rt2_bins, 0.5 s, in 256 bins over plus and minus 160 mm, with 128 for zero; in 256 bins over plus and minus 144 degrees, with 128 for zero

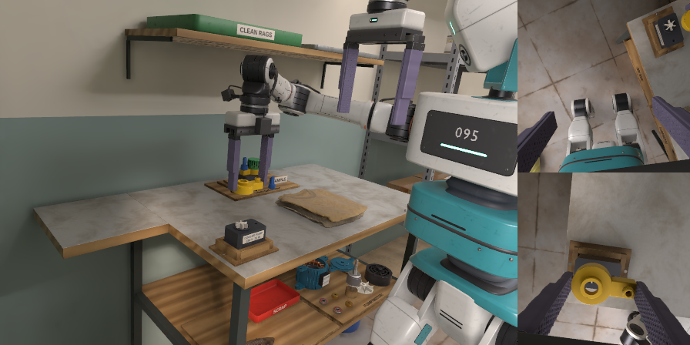R 477 -291 167, 0 0 -100, -97 -25 0, 82. L 369 -50 371, 0 0 -100, 0 -100 0, 128. Base. Camera 862 453 431, -47 -84 -27, -88 46 9

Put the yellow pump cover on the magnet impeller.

0 131 142 114 128 128 128 112 128 128 128 128 128 128 0 128 128 128
